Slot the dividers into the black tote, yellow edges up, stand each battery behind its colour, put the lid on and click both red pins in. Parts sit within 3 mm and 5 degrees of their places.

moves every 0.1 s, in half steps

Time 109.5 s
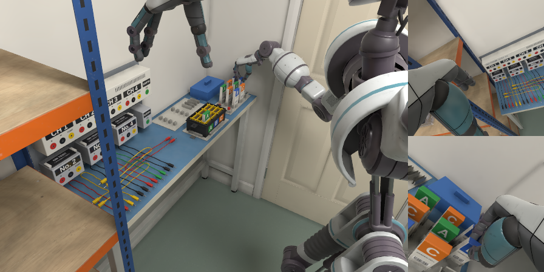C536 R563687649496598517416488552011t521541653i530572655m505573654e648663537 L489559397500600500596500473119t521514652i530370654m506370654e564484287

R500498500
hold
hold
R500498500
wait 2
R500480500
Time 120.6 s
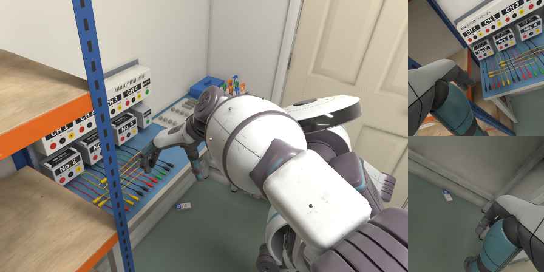C536 R601819569501600499426502567034t521521653i521595655m509554592e701729482 L489640397501600500596499473119t521514652i530370654m506370654e552571281

R500542500500500502500e501528506 L500542500e496550498
R500544500e501528506 L500544500e494552499
R498544500e499528508 L500544500e494552499
R498542498e499528508 L500542500e496552498
R500542498e501528508 L500540500e498552496
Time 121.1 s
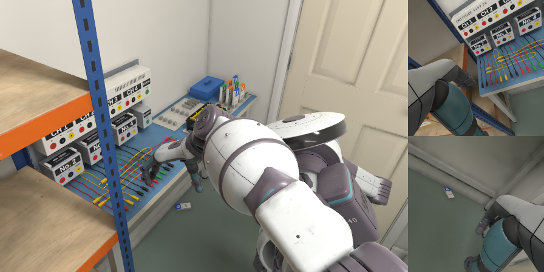C536 R600829569500600499425501567034t521521653i521595655m509554592e701736483 L489650397501600500596499473119t521514652i530370654m506370654e551584280

R500538500e501524508 L502536500e498554496
R500532500e501522510 L502530500500500502500e498554496
R500526500e501516508 L502524500e500542498
R498518500e501508508 L502518500e502524500
R498510500e501500510 L502510500e502510502
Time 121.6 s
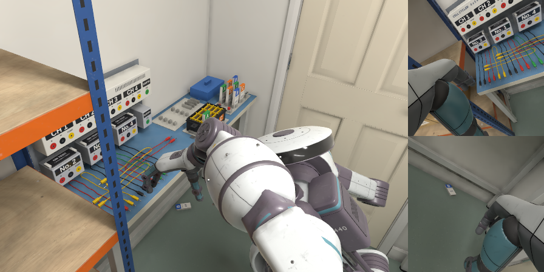C536 R600838569500600499426501567034t521521653i521595655m509554592e702741485 L489658397500600500596500473119t521514652i530370654m506370654e551596279

Re501498508
hold
R500502500
hold
hold
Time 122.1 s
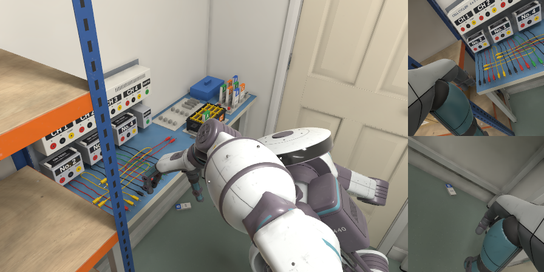C536 R600838569500600499426501567034t521521653i521595655m509554592e702741486 L489659397500600500596500473119t521514652i530370654m506370654e551597279

R500506500 L498506500
R500518500e501498514 L496518500e502512504
R502534500e502502522 L496536500e500530504
R502548498e500512522 L498550500e498544502
R500552500e496520518 L498554500e496546502
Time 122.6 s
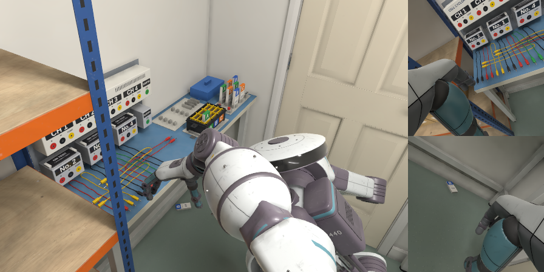C536 R601846569500600499426501567034t521521653i521595655m509554592e702742490 L489667397501600500596500473119t521514652i530370654m506370654e551602280

R498546500e495522515 L500548500e498544502
R500540500e495522513 L500540500e498544500
R500540500e495522511 L502538500e498542500
R498540500e495522511 L502538500e498540500
R498538500e495520511 L502536500e500538500
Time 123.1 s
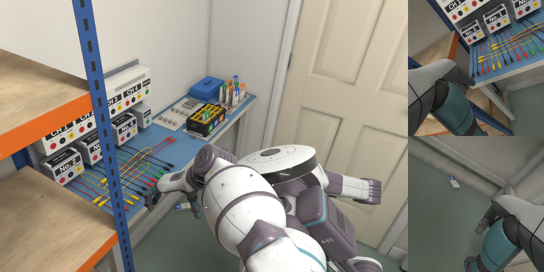C536 R600857569500600499426501567034t521521653i521595655m509554592e701748493 L489678397500600500596500473119t521514652i530370654m506370654e550613280

R500538500e495520511 L502534498e500536500
R500536500e497518512 L502534498e502532500
R500526500e499512512 L502526500e504530500
R500512500e499502512 L502514500
Re499500506
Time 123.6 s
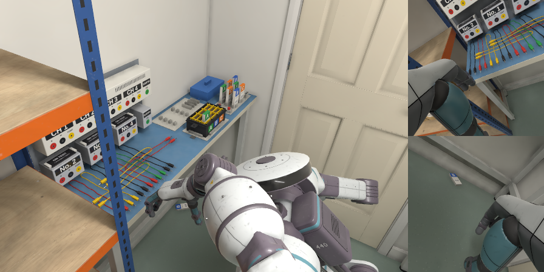C536 R600863569500600499425501567034t521521653i521595655m509554592e700751496 L489684397500600500596500473119t521514652i530370654m506370654e551621279

hold
hold
hold
R463514516497506506500e481540508
R429526533493512511500e459578516
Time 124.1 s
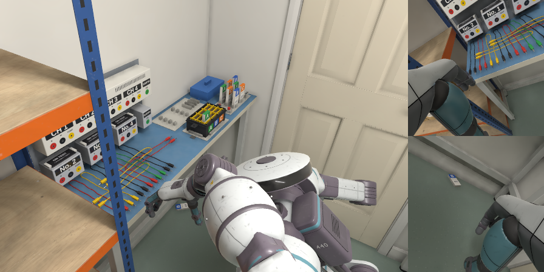C536 R595865571497600498427499569034t521521653i521595655m509554592e699753496 L489684397500600500596500473119t521514652i530370654m506370654e551621279

R408532543491516513500
R406532541493516513500
R404530542493516513500
R406532543493518513500
R408532543493518513500
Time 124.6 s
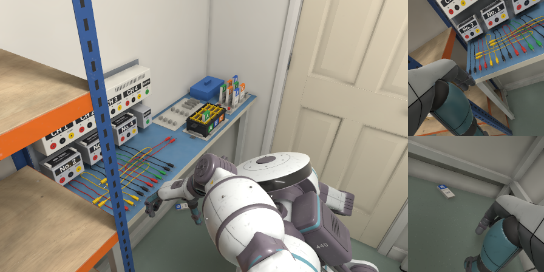C536 R570874582485598491439498579034t521521653i521595655m509554592e682778502 L489684397500600500596500473119t521514652i530370654m506370654e551621279

R408532541493518513500
R406532541495518513500
R406532541495518513500
R408532543493516513500
R408532543493516513500
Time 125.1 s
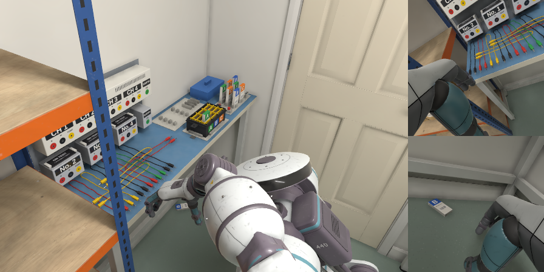C536 R544882592472595487451498587034t521521653i521595655m509554592e660798505 L489684397500600500596500473119t521514652i530370654m506370654e551621279

R408532543495518513500
R408534541495518513500
R408534541493518513500
R408532541493518513500
R408532541495518511500
